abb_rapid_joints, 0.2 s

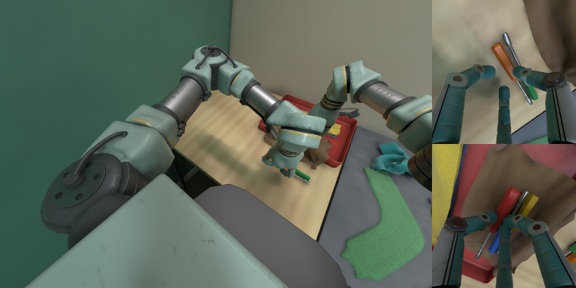R joints 95 -3 -99 46 -117 100 19, 643 15 53, 12 -2 -99, -99 2 -12, 7, tips 0 -20 146, 6 5 146, -6 5 146. L joints 96 22 -98 126 -140 104 72, 435 51 43, 31 0 -95, 95 0 31, 31, tips 0 23 146, 20 -11 147, -21 -11 147. Torso joints 251. Base. Camera 86 50 482, 49 41 -77, 64 -77 0
T_ROB_R: MoveAbsJ [94.6,-2.8,-98.6,46.2,-117.2,99.6,19.3], vmax, fine, tool0;
T_ROB_R: g_MoveTo 7.2;
T_ROB_R: Set_thumb [0.0,-19.9,145.9];
T_ROB_R: Set_index [5.6,4.6,146.2];
T_ROB_R: Set_middle [-5.6,5.2,146.2];
T_ROB_L: MoveAbsJ [96.0,22.0,-98.5,125.7,-140.0,104.2,72.1], vmax, fine, tool0;
T_ROB_L: g_MoveTo 30.7;
T_ROB_L: Set_thumb [0.0,23.4,146.4];
T_ROB_L: Set_index [20.1,-11.3,146.6];
T_ROB_L: Set_middle [-20.7,-11.4,146.6];
Set_torso [251.5];
Set_base [0.0,0.0,0.0];

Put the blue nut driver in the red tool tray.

T_ROB_R: MoveAbsJ [94.7,-2.5,-98.6,46.8,-117.2,99.6,19.6], vmax, fine, tool0;
T_ROB_R: g_MoveTo 0.2;
T_ROB_R: Set_thumb [0.0,-6.9,139.9];
T_ROB_R: Set_index [-8.6,-5.2,136.2];
T_ROB_R: Set_middle [8.6,-5.3,134.9];
T_ROB_L: MoveAbsJ [96.0,21.9,-98.5,125.4,-139.9,104.1,72.0], vmax, fine, tool0;
T_ROB_L: g_MoveTo 31.2;
T_ROB_L: Set_thumb [0.0,23.7,146.2];
T_ROB_L: Set_index [20.2,-11.3,146.6];
T_ROB_L: Set_middle [-20.6,-11.3,146.7];
